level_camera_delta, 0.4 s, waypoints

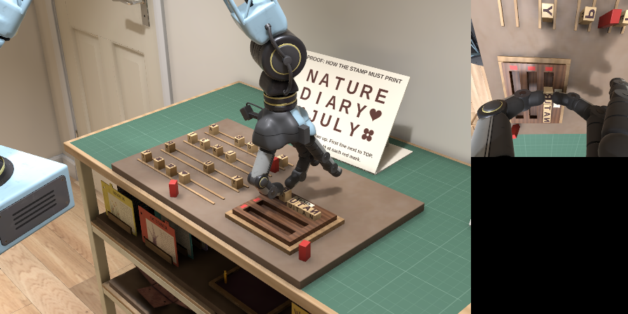R 65 629 1080, 3 100 2, 76 -4 65, 11, tips 0 -20 158, 30 114 166, 0 14 160, -30 113 167. Camera 695, -2 46 89, 100 5 0

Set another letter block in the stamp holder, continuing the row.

R502504500499499500496t500502499i500500500m500498499r500505495
